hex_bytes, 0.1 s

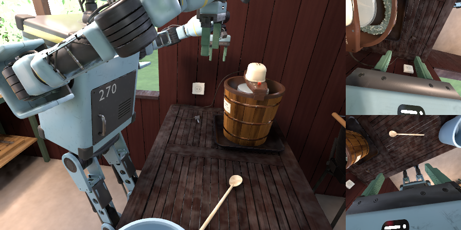R 113 114 642, 0 100 0, -40 0 -92, 110. L 244 262 1156, 0 100 0, -98 0 18, 62. Base. Camera 675, 0 47 88, 100 0 0

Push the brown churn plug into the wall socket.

8008008008008008000007BB87B90780080080070C800800800
